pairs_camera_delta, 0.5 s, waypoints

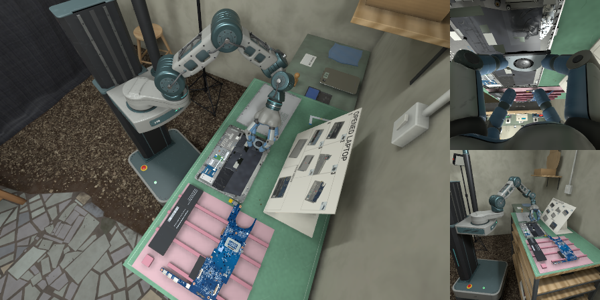R 138 -25 861, -28 86 42, 32 50 -81, 64, tips 0 -47 157, 47 0 157, 0 36 156, -36 0 156. Base. Camera 797, 2 -52 -85

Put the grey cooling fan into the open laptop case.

position x=+14 y=-12 z=+11 grip=-15 thumb thumb_x=+0 thumb_y=+7 thumb_z=-1 index index_x=-12 index_y=+0 index_z=-2 middle middle_x=+0 middle_y=+0 middle_z=+0 ring ring_x=+1 ring_y=+0 ring_z=+0
